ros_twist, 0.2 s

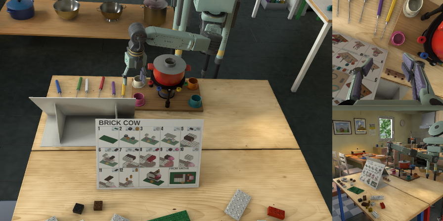R 651 -437 210, 2 -4 -100, -34 94 -5, 74. Base. Camera 1750 -464 1139, -69 12 -71, 8 99 9

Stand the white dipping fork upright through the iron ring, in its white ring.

twist: {linear: {x: 0.044, y: -0.068, z: -0.172}, angular: {x: 0.11, y: -0.10, z: -0.50}}
gripper: {position: 0.074}
cmd_vel: {linear: {x: 0.000, y: 0.000}, angular: {z: 0.00}}
